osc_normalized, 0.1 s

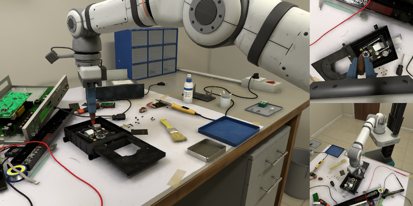R 540 564 123, 0 0 -100, 91 41 1, 15. Camera -95 372 363, 94 2 -33, 3 -100 1

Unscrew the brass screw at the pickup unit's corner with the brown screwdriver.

[-0.002, 0.001, 0.005, -0.005, 0.003, 0.348, 0.90]
